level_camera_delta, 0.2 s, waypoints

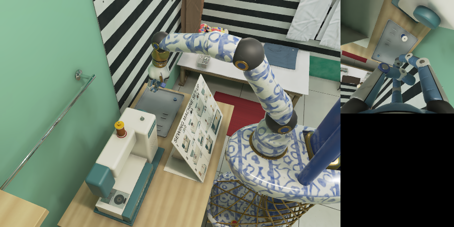R -62 803 809, -11 99 4, -94 -12 31, 24, tips 0 28 102, 10 7 146, -18 8 149. Base. Camera 1102, 0 77 64, 100 1 0

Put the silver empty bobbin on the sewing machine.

R481461469501499501486t500500501i496500498m504500499 B500500500
